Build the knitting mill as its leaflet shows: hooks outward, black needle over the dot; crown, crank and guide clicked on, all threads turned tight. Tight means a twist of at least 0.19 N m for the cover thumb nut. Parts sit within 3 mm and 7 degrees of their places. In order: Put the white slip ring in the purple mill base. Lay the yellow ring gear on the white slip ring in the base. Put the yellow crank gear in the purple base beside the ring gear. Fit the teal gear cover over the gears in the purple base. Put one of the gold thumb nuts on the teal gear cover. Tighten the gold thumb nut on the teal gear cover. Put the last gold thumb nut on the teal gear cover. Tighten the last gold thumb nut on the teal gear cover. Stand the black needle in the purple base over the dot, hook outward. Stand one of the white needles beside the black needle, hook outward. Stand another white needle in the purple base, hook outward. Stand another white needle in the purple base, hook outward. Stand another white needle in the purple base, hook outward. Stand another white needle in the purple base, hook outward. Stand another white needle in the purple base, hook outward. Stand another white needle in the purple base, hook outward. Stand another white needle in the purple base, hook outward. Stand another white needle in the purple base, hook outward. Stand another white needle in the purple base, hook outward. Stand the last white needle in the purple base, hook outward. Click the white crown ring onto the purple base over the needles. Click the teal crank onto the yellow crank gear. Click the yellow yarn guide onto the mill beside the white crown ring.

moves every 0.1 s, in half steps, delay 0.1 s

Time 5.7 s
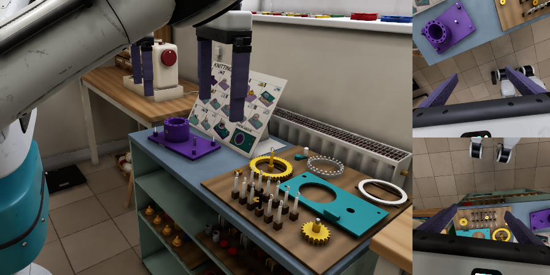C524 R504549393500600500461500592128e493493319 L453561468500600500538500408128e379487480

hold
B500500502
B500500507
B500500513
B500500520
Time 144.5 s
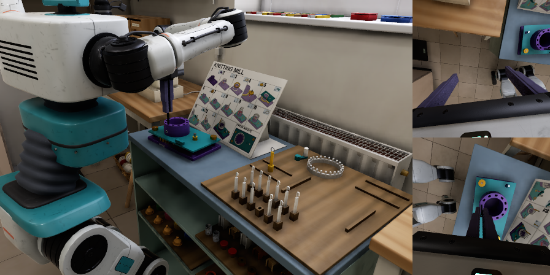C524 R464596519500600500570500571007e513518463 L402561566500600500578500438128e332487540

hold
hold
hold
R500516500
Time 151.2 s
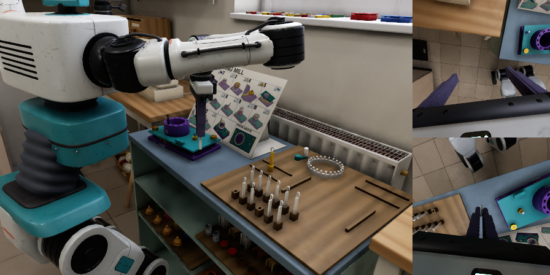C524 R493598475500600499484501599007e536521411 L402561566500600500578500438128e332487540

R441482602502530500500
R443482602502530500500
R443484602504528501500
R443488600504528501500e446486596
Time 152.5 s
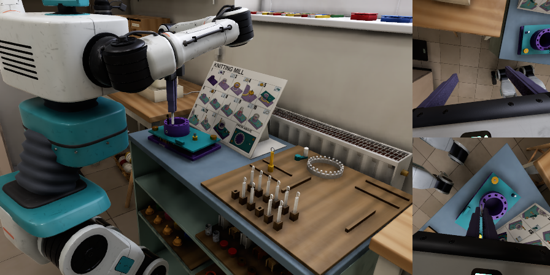C524 R469595516500600500525500597007e517517459 L402561566500600500578500438128e332487540

hold
R502500502
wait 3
R498504500
R498506498
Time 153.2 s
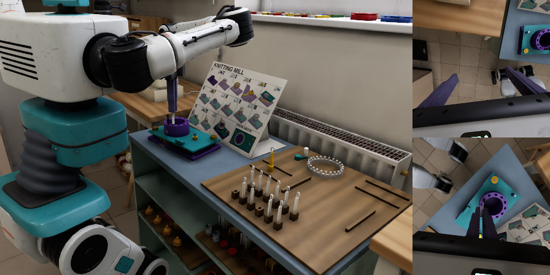C524 R469595517500600500525500597007e517517459 L402561566500600500578500438128e332487540

R500506500
R500506500
R500508500
R500510500
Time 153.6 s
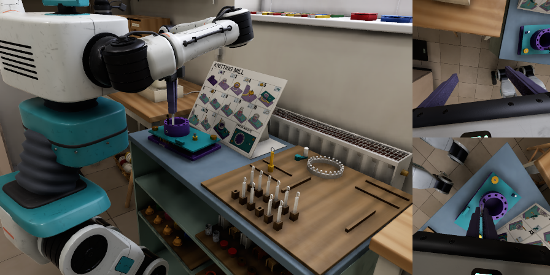C524 R469596517500600500525500597007e517517459 L402561566500600500578500438128e332487540

hold
hold
hold
R500516500
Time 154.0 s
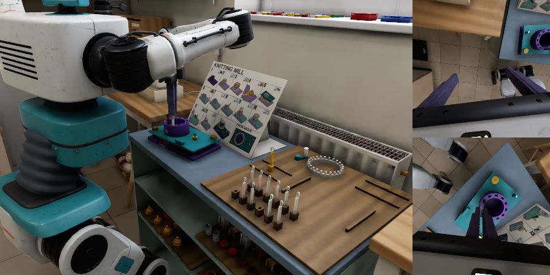C524 R469597517500600500525500597007e517518460 L402561566500600500578500438128e332487540

R500534500
R500540500
R500536500
R500524500
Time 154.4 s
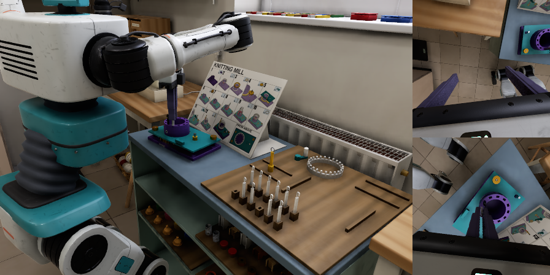C524 R469603517500600499525501597007e517521460 L402561566500600500578500438128e332487540

R500512500502500500510
R500504500502500500509
hold
R500500500
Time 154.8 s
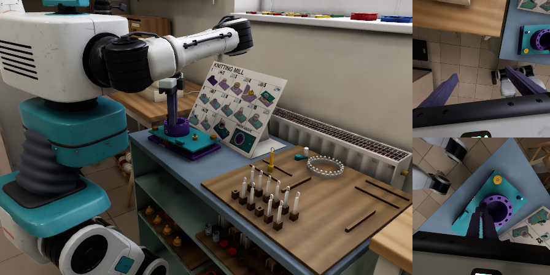C524 R469607516500600500525500597016e517523460 L402561566500600500578500438128e332487540

hold
hold
hold
R500454500
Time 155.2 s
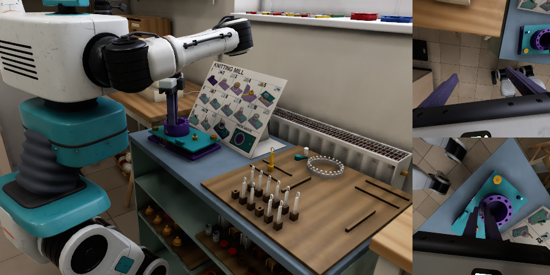C524 R469607517500600500525500597016e517523460 L402561566500600500578500438128e332487540

R505416493498498500500
R527440455500488500500
R551484413500476500500
R564504395500472500500
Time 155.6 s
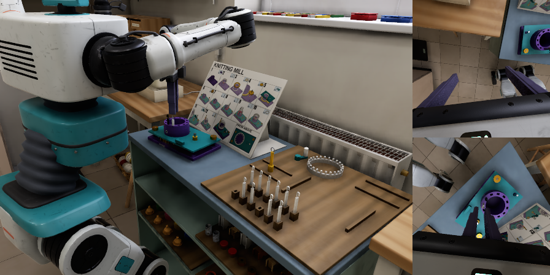C524 R472595512500600500521500598016e520517455 L402561566500600500578500438128e332487540

R564508393498472500500e555500388
R562512393498472500500
R562512391498470500500
R564512391498470500500
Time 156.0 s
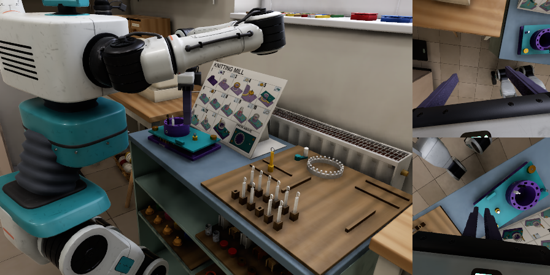C524 R485596489500600501500499600016e532518430 L402561566500600500578500438128e332488540

R564512393498472498500
R564512393496472499500
R564512393496472499500
R564512391498470500500
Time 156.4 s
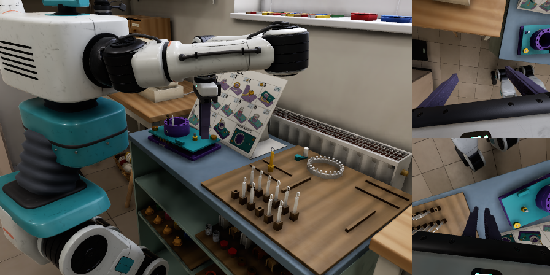C524 R499598466500600501478499598016e535524399 L402561566500600500578500438128e332488540

R564512391498470500500
R562512391498472498500
R562512393498472498500
R562512393498472498500e413536398
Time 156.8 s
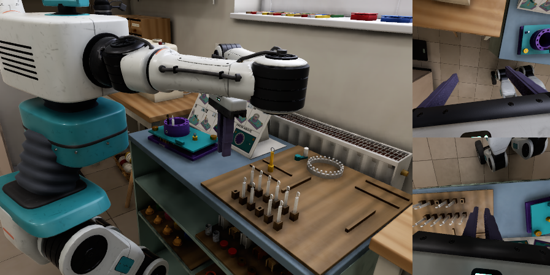C524 R513601442499600501457499590016e523532367 L402561566500600500578500438128e332487540

R559512402498474498500e419534420
R535510440498484498500
R513506478
R501502496
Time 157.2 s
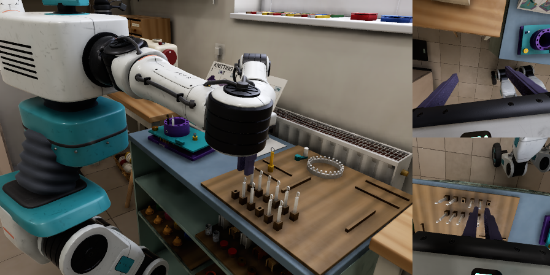C524 R524603423500600501442499582016e507538350 L402560566500600500578500438128e332487540

hold
hold
hold
R500520500
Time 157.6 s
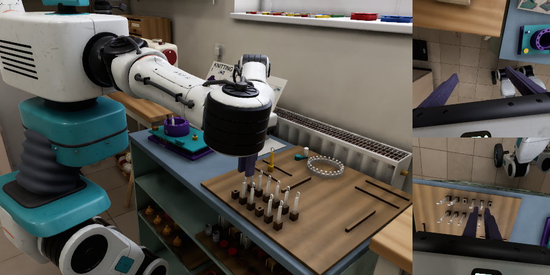C524 R524603423500600500442500582016e507538350 L402561566500600500578500438128e332487540

R500542500
R502548498
R500544500
R500530500
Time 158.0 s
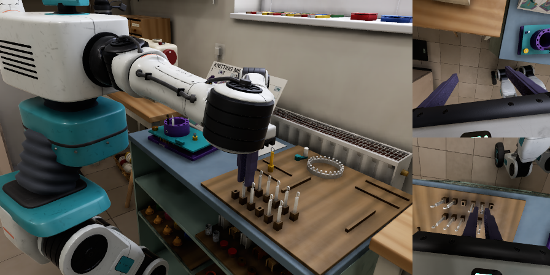C524 R525612422500600500442500582016e507537350 L402561566500600500578500438128e332487540

R500514500
hold
R500500500
R500500500500500500484
hold
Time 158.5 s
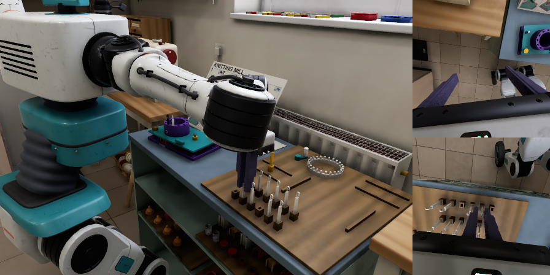C524 R524615423500600500442500582016e508537350 L402561566500600500578500438128e332487540

hold
hold
hold
hold
R502466500
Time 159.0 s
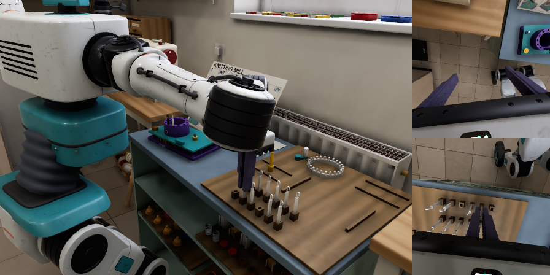C524 R524615423500600500442500582007e508537350 L402561566500600500578500438128e332487540

R497436507e503506504
R475446546498504500500e542496538
R453472588498508500500
R444484608498510500500
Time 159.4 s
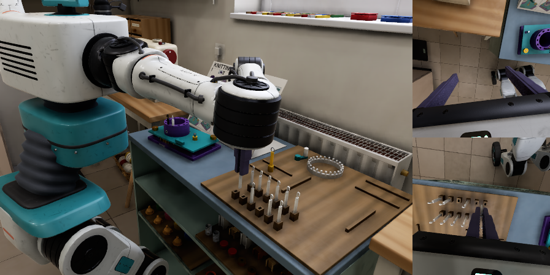C524 R521605430500600500444500583007e511537353 L402560566500600500578500438128e332487540

R440484609500512502500
R438482609502512502500
R440484611502512502500e554460639
R440484611502512502500e537458644
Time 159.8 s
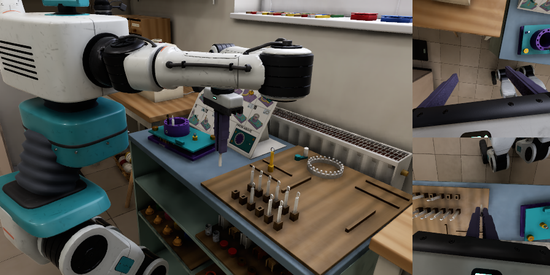C524 R508601454501600499452502587007e530528380 L402560566500600500578500438128e332487540

R440482611502512502500e520462641
R440482611502512502500e505472637
R440484611504512501500e489476635
R440484611504512501500e477480627
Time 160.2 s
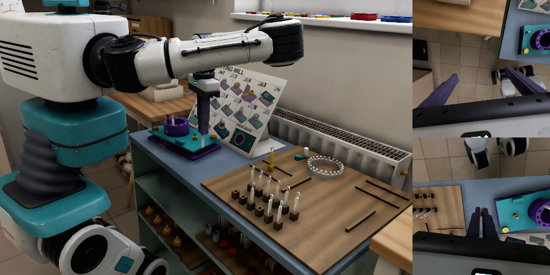C524 R495597478500600499460501592007e535520412 L402560566500600500578500438128e332487540

R440484611502510502500e467486623
R440484611502510502500e457490616
R442486610502512502500e450492607
R447496601502512502500
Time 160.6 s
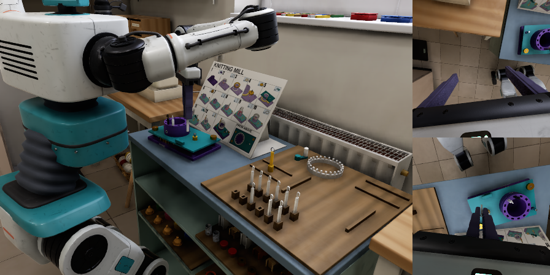C524 R482594502500600499468501595007e528516440 L402560566500600500578500438128e332487540

R456508584504508499500
R475508548504504499500
hold
hold
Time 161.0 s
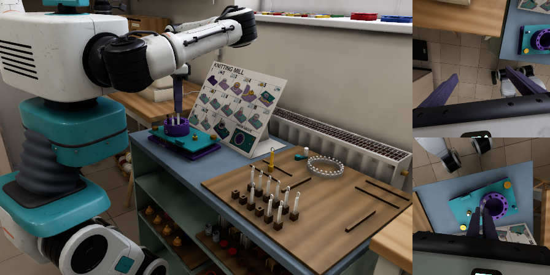C524 R474595517500600499473501596007e519517457 L402561566500600500578500438128e332487540

R502500502
hold
hold
hold
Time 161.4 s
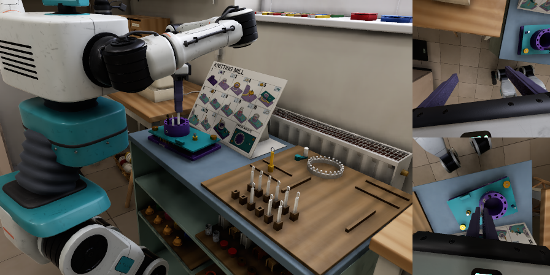C524 R475595517500600500473500596007e519517457 L402561566500600500578500438128e332487540

R500502500
R500506500
R500508500
R500506500
R500508500
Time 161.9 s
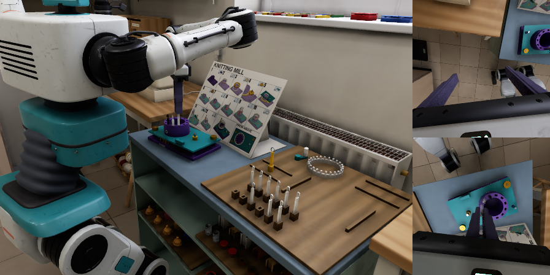C524 R475596517500600500473500596007e519518457 L402561566500600500578500438128e332487540

R500510500
hold
hold
hold
R500516498
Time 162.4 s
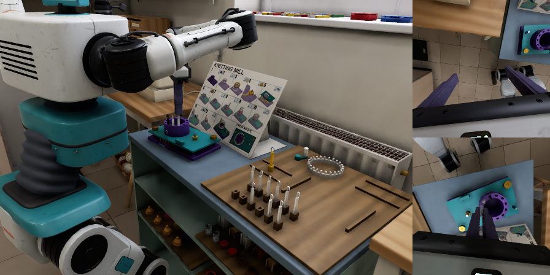C524 R475597517500600500473500596007e519518457 L402561566500600500578500438128e332487540

R500534498
R500540500
R500536500
R500524500
